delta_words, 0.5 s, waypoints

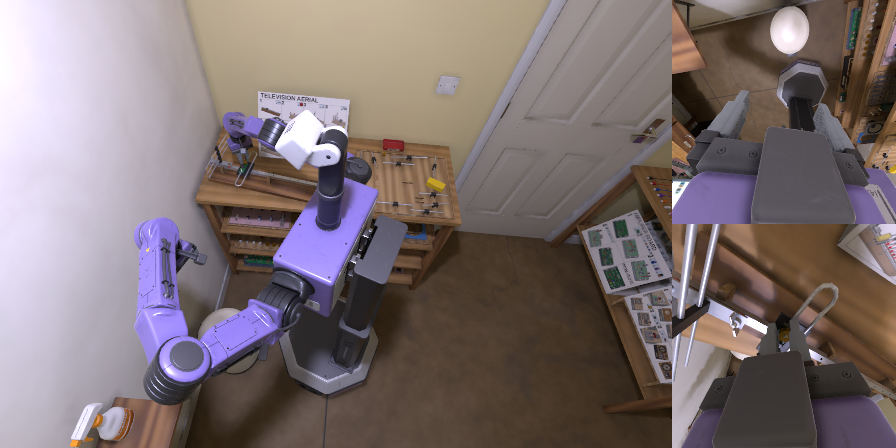R -350 1132 1088, 0 100 0, 85 0 52, 18. L -380 911 420, 0 100 0, 41 0 91, 94. Base. Camera 1233, 5 83 55, 100 -6 0

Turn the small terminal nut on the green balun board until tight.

R right 4 down 2 away 2 cw 22 close 18 L away 1 tipaway 0 B500500500
